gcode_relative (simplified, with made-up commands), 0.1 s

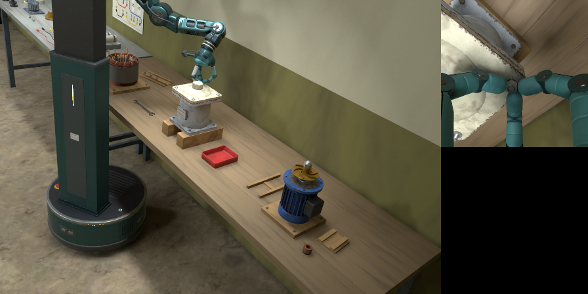R 103 -487 224, -1 -1 -100, 95 -32 0, 11, tips 0 -19 137, 12 7 137, -8 5 137. Base. Camera -1611 -1150 986, 82 25 -51, 37 -92 13

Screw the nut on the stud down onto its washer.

G91 G1 X0.1 Y-1.3 Z-0.2 A0.0 B0.2 C-9.4 S8.8
M100 (index) -1.0 -0.5 0.0
